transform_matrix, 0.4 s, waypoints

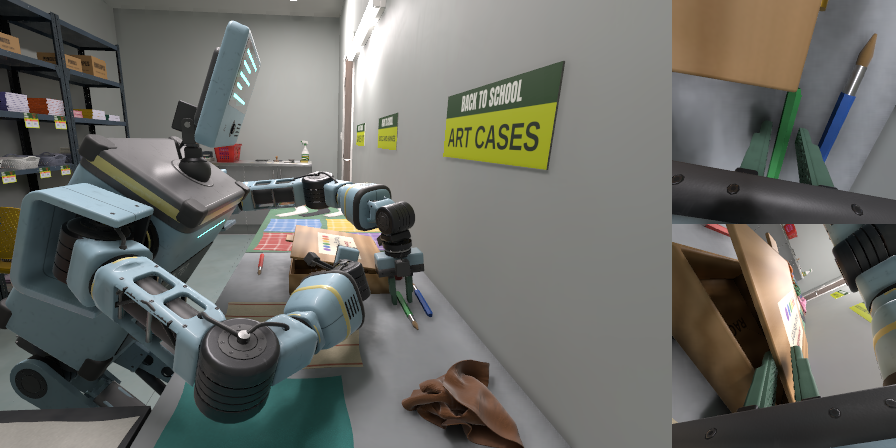R 485 72 89, -13 98 -14, 19 16 97, 17. L 644 22 15, 14 2 -99, 98 10 14, 27. Base. Camera 502 -790 398, -3 97 -23, 100 3 2
right matrix: -0.972 0.194 -0.131 0.485 -0.100 0.161 0.982 0.072 0.212 0.968 -0.137 0.089; gripper: 0.017
left matrix: -0.106 0.985 0.137 0.644 0.994 0.105 0.020 0.022 0.006 0.139 -0.990 0.015; gripper: 0.027
base: 0.000 0.000 0.000

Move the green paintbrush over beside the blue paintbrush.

right matrix: -0.972 0.195 -0.131 0.485 -0.100 0.161 0.982 0.072 0.212 0.968 -0.137 0.089; gripper: 0.016
left matrix: -0.133 0.982 0.136 0.650 0.991 0.130 0.025 0.023 0.007 0.138 -0.990 0.053; gripper: 0.047
